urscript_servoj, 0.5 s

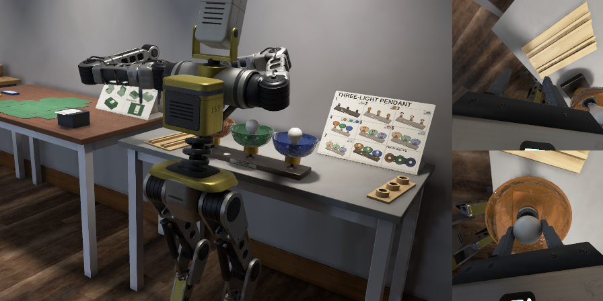R joints 105 -21 -103 72 -70 77 160, 331 188 160, 0 0 -100, 94 33 0, 53. L joints 100 109 -87 121 94 -103 -131, 250 469 197, 0 0 -100, 60 -80 0, 66. Torso joints 402. Base. Camera -1179 -831 599, 81 51 -30, 54 -84 5
servoj([1.8398, -0.3723, -1.7901, 1.2576, -1.2246, 1.3516, 2.8010]) # right
rq_move(131) # right
servoj([1.7490, 1.9061, -1.5205, 2.1148, 1.6373, -1.7914, -2.2860]) # left
rq_move(102) # left
set_torso([0.402])
set_base([0.000, 0.000, 0.0000])

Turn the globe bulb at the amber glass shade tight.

servoj([1.8371, -0.3683, -1.7881, 1.2591, -1.2289, 1.3534, 2.7675]) # right
rq_move(105) # right
set_base([0.000, 0.000, -0.0001])
